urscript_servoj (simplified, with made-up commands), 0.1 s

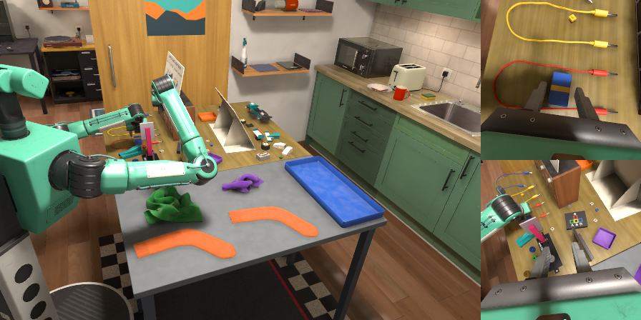R joints 72 39 -38 110 -113 97 26, 626 -181 336, 57 31 -76, 48 -88 0, 39. L joints 66 9 -58 61 23 -97 -102, 798 143 60, 39 36 -85, 66 -75 -2, 52. Torso joints 601. Base. Camera -604 -992 954, 81 29 -51, 37 -93 6
right: servoj([1.2623, 0.6827, -0.6603, 1.9281, -1.9657, 1.6988, 0.4612])
right: rq_move(165)
left: servoj([1.1602, 0.1489, -1.0036, 1.0674, 0.3961, -1.7006, -1.7818])
left: rq_move(135)
set_torso([0.601])
set_base([0.000, 0.000, 0.0000])

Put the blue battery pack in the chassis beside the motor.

left: servoj([1.1580, 0.1501, -1.0043, 1.0683, 0.3934, -1.6927, -1.7817])
set_base([0.000, 0.000, 0.0003])
